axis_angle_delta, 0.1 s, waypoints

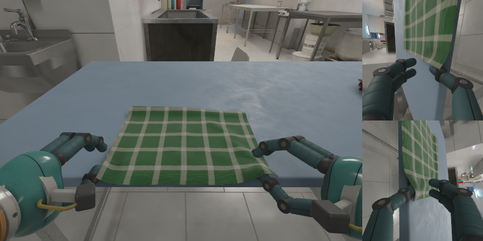R 400 -140 835, 78 48 -40, 46 -1 89, 23, tips 0 -21 145, 12 20 146, -12 20 147. L 414 151 832, 87 -15 -46, -47 1 -88, 24, tips 0 21 146, 12 -20 147, -12 -20 147. Base. Head 0 34. Camera 196 0 1064, 83 0 -56, 0 -100 0

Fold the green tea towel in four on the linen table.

right position: -1.6 -0.7 0.0; rotation: 0.52 0.82 -0.23 0.5; gripper: 2.5; thumb: 0.0 0.0 0.0; index: 0.0 0.1 0.0; middle: 0.0 0.1 0.0
left position: -1.2 0.9 0.0; rotation: -0.55 0.74 0.37 0.7; gripper: 2.6; thumb: 0.0 0.1 0.0; index: 0.0 0.1 0.0; middle: 0.0 -0.1 0.0
base: 0.0 0.0 0.0
head: 0.0 -0.5
